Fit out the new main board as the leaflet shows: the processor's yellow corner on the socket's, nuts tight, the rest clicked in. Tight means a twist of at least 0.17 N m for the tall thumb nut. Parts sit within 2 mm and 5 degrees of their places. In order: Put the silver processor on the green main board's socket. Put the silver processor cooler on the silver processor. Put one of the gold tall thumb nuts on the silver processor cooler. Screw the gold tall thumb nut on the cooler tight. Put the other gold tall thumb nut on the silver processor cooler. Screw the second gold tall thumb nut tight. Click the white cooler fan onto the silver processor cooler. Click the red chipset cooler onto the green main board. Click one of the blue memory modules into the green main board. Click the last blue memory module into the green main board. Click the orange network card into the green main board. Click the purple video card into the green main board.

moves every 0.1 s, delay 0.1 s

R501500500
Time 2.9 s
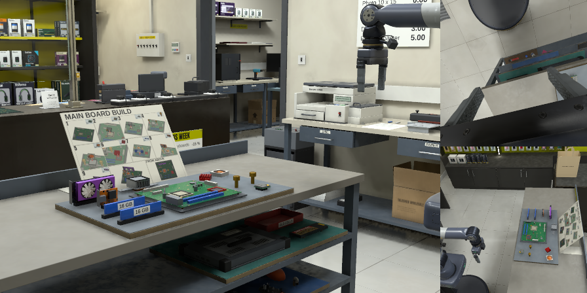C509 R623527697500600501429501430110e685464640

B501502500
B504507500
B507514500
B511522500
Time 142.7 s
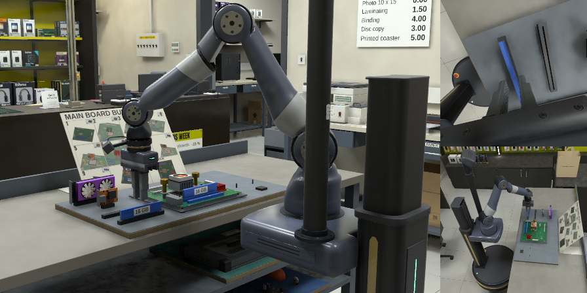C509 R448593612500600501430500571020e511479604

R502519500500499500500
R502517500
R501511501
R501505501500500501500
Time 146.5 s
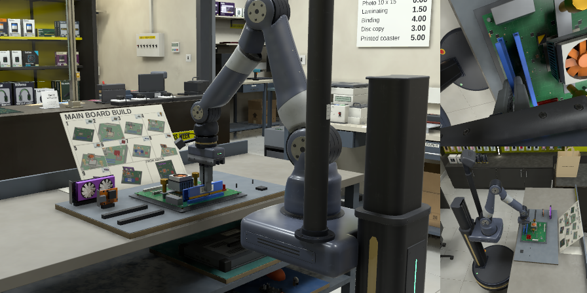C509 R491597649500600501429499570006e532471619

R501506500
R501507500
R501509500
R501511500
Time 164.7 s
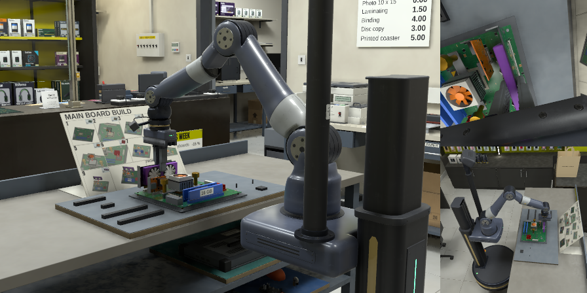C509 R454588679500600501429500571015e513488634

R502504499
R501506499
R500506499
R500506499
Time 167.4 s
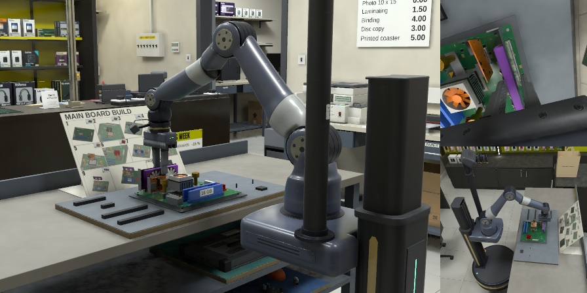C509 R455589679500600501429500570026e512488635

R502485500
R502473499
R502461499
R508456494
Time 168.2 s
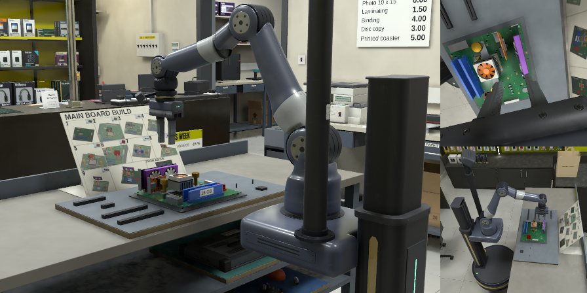C509 R462564674500600501429499570043e523478627

R514489490
R508495495499500500500
hold
hold
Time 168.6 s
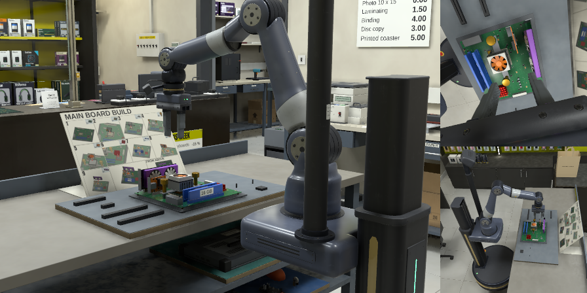C509 R467559670500600500429500570050e530473621

hold
hold
hold
hold
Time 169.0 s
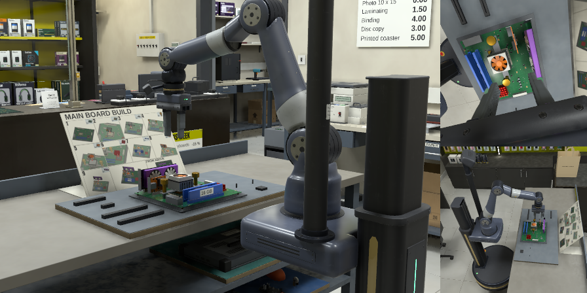C509 R467559670500600500429500570050e530473622

hold
hold
hold
hold
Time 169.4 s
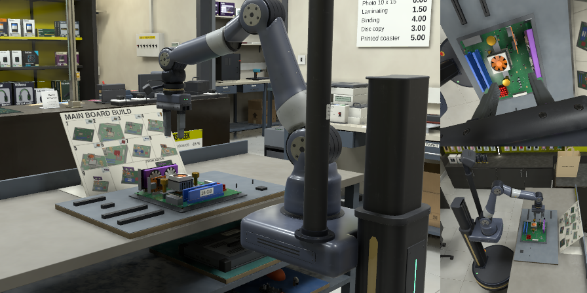C509 R467559670500600500429500570050e530473622

done
